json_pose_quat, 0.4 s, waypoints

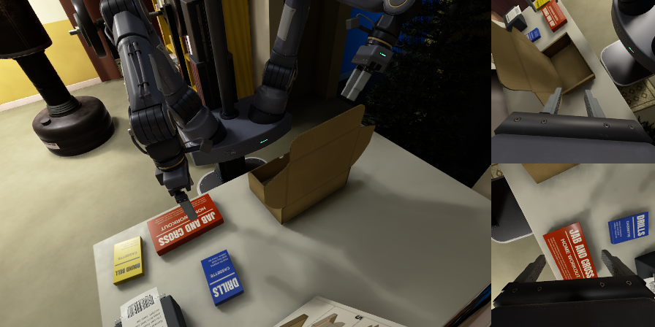R 456 -305 109, 9 7 -99, 98 -21 7, 110. L 459 179 251, 5 -54 -84, -83 45 -34, 44. Base. Camera 905 -318 611, -67 26 -69, 44 89 -9
{"right": {"position": [0.456, -0.305, 0.109], "rotation": [0.002, -0.776, -0.629, -0.056], "gripper": 0.110}, "left": {"position": [0.459, 0.179, 0.251], "rotation": [0.113, 0.457, -0.843, 0.261], "gripper": 0.044}, "base": [0.000, 0.000, 0.000]}

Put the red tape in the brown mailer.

{"right": {"position": [0.448, -0.342, 0.094], "rotation": [0.002, -0.689, -0.724, -0.002]}, "left": {"position": [0.496, 0.171, 0.267], "rotation": [0.226, 0.548, -0.736, 0.328]}}
